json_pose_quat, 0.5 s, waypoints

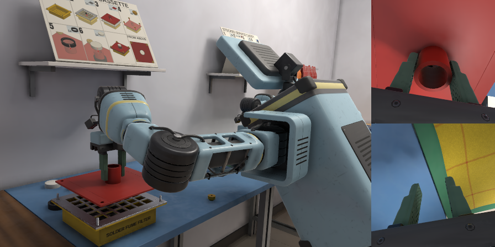R 397 -199 91, 0 -1 -100, -9 -100 1, 35. L 400 519 137, 0 -1 -100, -2 -100 1, 44. Base. Camera -293 997 410, 66 -74 -15, -74 -67 4
{"right": {"position": [0.397, -0.199, 0.091], "rotation": [0.004, 0.999, -0.043, -0.002], "gripper": 0.035}, "left": {"position": [0.400, 0.519, 0.137], "rotation": [0.004, 1.000, -0.011, -0.002], "gripper": 0.044}, "base": [0.000, 0.000, 0.000]}

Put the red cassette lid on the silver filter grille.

{"right": {"position": [0.397, -0.199, 0.090]}, "left": {"position": [0.391, 0.534, 0.126], "rotation": [0.004, 1.000, -0.010, -0.002], "gripper": 0.034}}
